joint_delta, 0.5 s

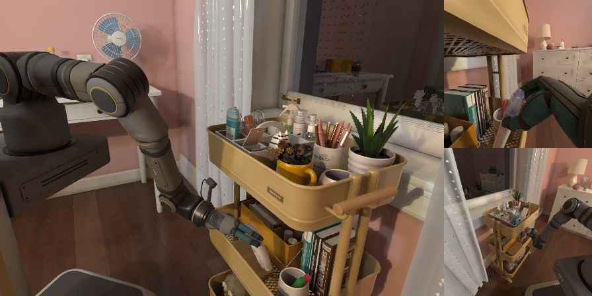R joints 99 85 23 97 9 -78 29, 144 -505 576, 36 -74 -57, -75 -59 30, 42, tips 12 10 105, 17 65 105, 3 64 106. Torso joints 414. Camera -420 -608 1009, 89 29 -35, 31 -95 0

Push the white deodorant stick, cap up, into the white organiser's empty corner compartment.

R605252449758408549540485t501516498i500491499m500494499 T496
